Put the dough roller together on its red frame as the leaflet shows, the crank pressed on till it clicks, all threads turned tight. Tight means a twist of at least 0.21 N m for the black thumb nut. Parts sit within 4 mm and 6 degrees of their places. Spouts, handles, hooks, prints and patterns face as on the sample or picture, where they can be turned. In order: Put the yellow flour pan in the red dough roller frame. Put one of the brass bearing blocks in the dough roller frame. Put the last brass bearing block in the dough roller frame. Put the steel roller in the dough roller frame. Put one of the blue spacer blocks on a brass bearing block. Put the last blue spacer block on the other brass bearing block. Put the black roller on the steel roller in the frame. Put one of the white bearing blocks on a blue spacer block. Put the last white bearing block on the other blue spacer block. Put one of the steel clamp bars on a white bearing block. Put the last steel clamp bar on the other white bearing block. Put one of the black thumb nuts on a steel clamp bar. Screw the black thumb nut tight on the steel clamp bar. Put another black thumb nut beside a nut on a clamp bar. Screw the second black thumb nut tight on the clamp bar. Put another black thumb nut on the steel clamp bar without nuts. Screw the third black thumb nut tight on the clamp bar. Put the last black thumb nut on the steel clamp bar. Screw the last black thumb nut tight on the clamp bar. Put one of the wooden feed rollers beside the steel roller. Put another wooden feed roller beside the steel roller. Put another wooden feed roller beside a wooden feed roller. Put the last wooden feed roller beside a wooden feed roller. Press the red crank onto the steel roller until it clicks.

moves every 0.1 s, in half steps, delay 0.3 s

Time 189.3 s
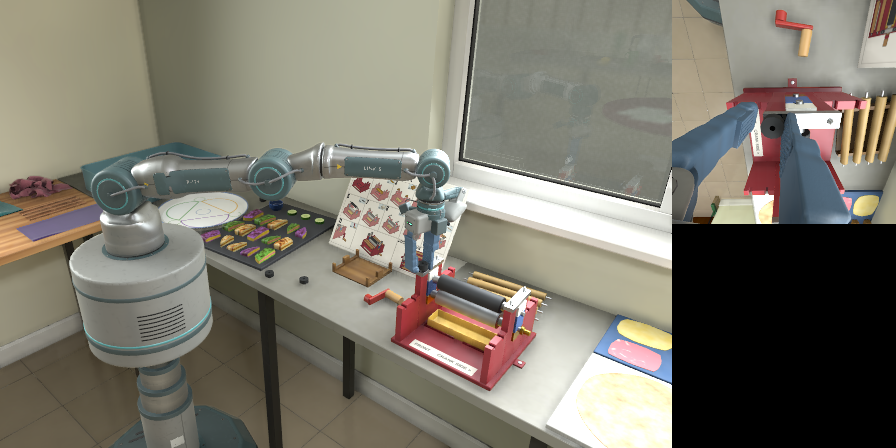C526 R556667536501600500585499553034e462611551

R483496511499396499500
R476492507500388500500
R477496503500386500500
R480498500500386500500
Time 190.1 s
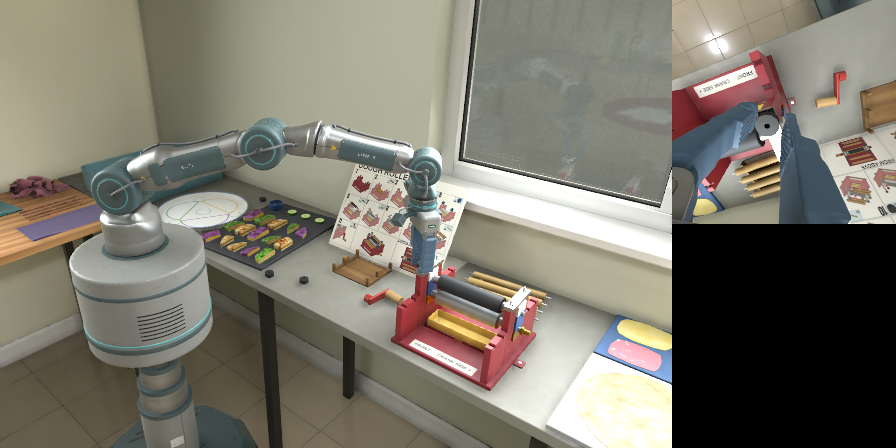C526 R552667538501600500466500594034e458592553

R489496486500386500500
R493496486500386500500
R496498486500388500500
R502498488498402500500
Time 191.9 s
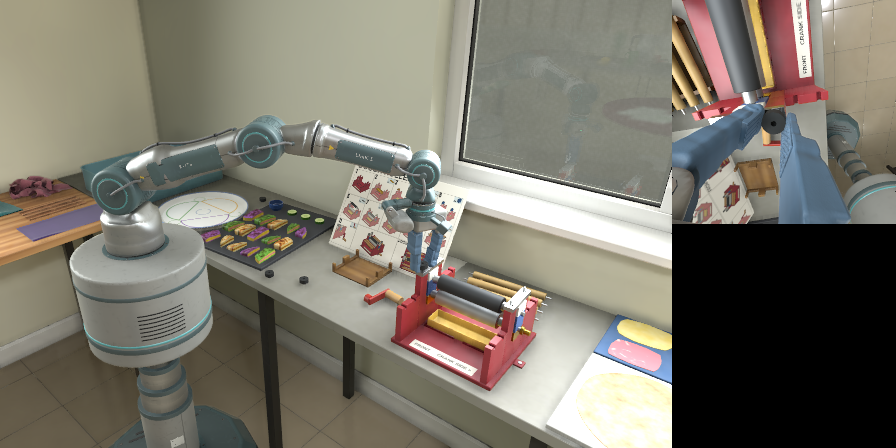C526 R551667533501600500405501467026e457590550

R496496509502616499500
R497496508502616499500
R500496510501616502500
R501496508502616501500
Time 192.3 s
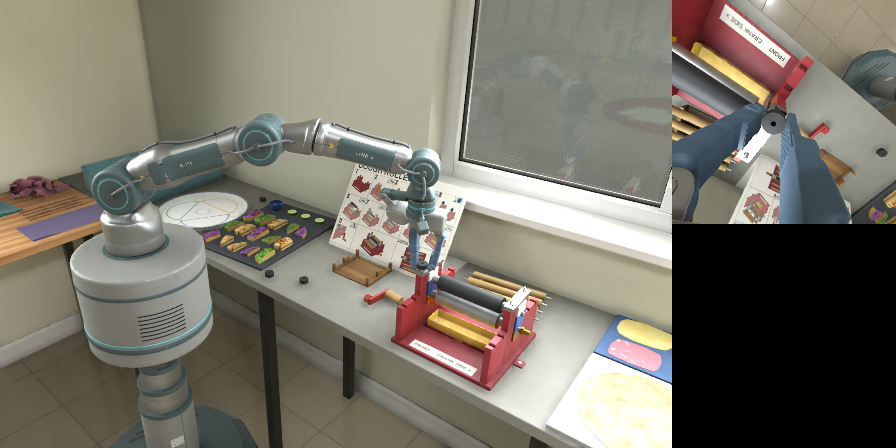C526 R551667536501600500411501546026e457589551

R502496505502616501500
R501496504502616500500
R502496502502616500500
R500496500502612500500
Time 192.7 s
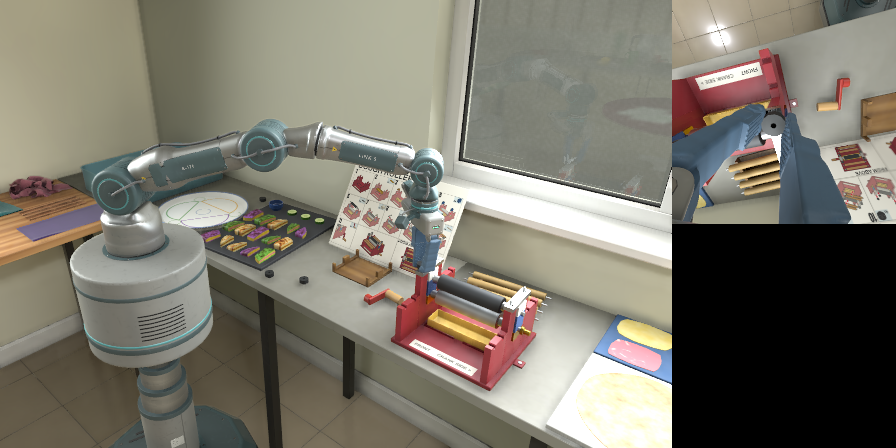C526 R553667537501600500477500597025e458593552

R499496498502602499500
R496496498502590499500e517570496
R493496499501582499500
R490496500501568498500e508538496
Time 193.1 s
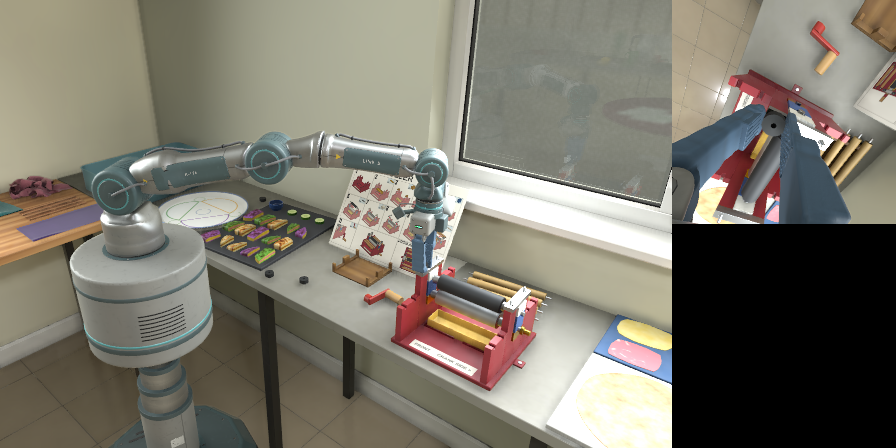C526 R556667536501600500557499582025e460601552

R487496502500538500500e507536499
R487496506e504524500
hold
hold
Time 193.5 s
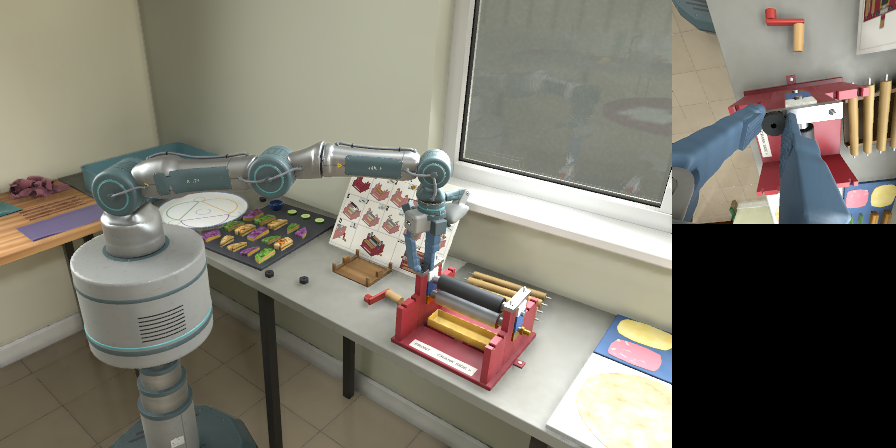C526 R557667535501600500593499537024e462611551

R487496506502502501510
R487496506502502501509
hold
R487496506500502500500
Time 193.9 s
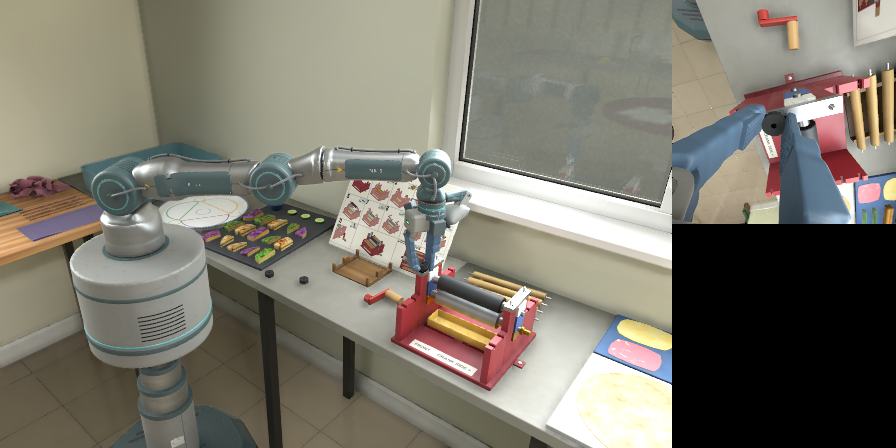C526 R557667534501600500595499532024e462613551

R489496502500500500500
R489496507500474500500e499486504
R489494513500444500500e500478506
R488494517500416500500e494460508
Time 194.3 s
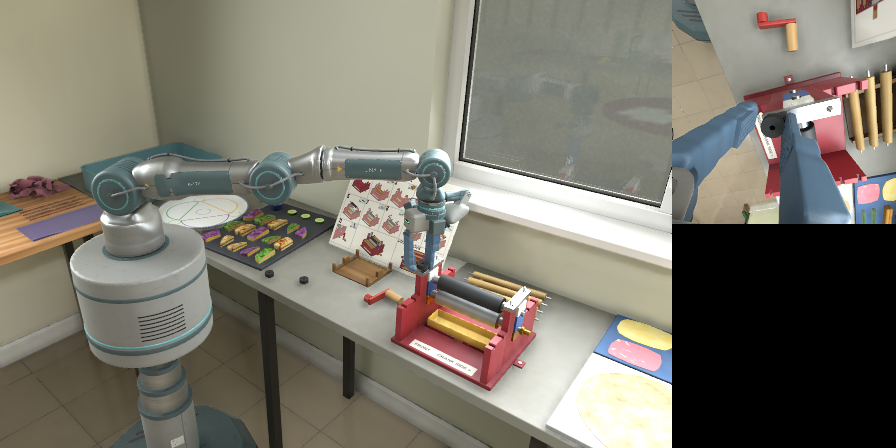C526 R557667535501600500595499532034e462613551

R485498514500398500500e489442507
R480496511498390499500e488436505
R479496509499388498500e486448505
R479496503500388500500
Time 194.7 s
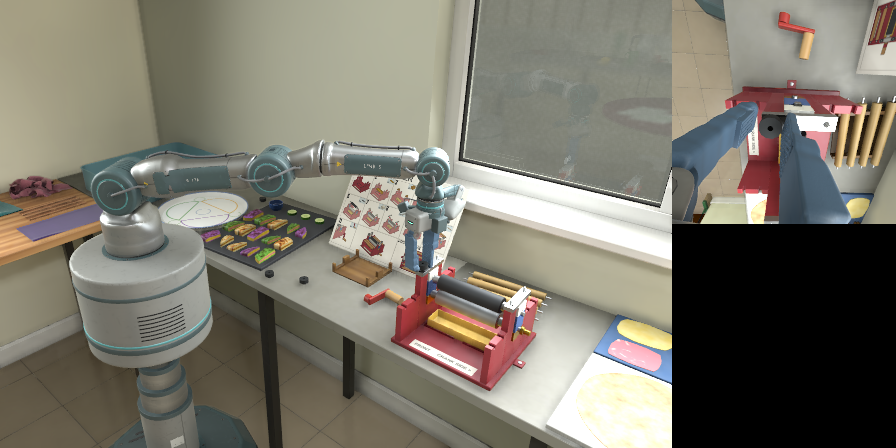C526 R556666537501600500576499565034e462607552

R480496501500390500500
R480498498500390500500
R480496496498388500500
R483496493498388499500
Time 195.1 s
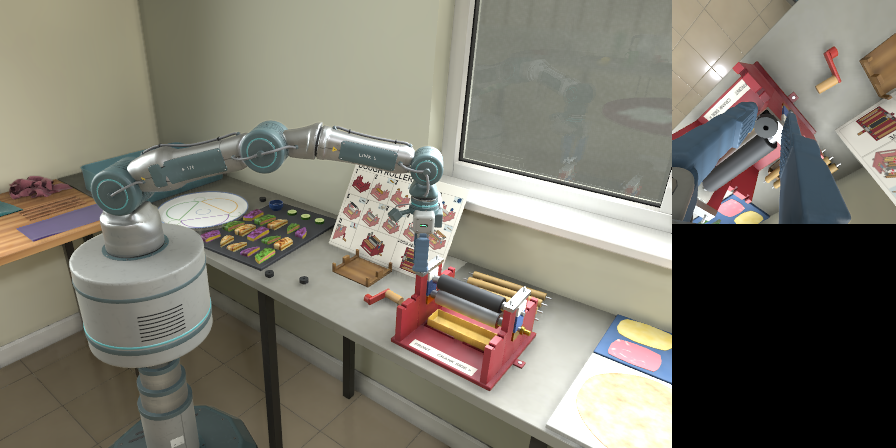C526 R553666539501600500502500600034e458594553

R486496492500388500500
R489496491500388500500
R491496489500388500500
R494496487500388500500
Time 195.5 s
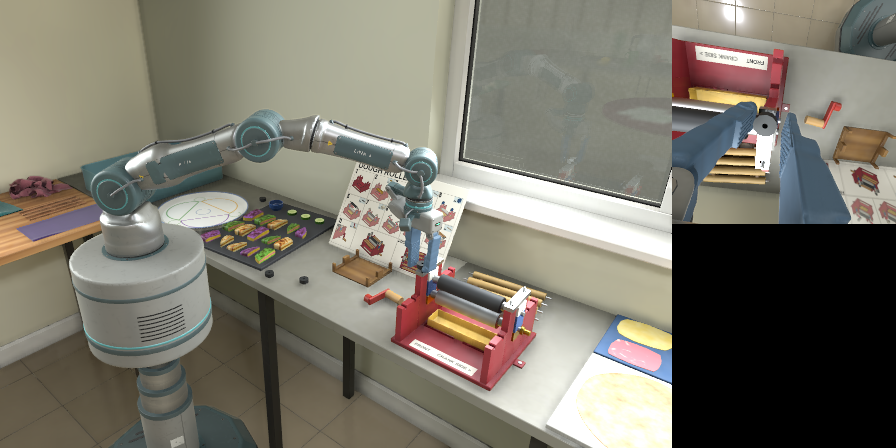C526 R550667537501600500427501568035e456587552

R496498484498388500500
R502498484498388500500
R504498487500390500500
R507498492500404500500
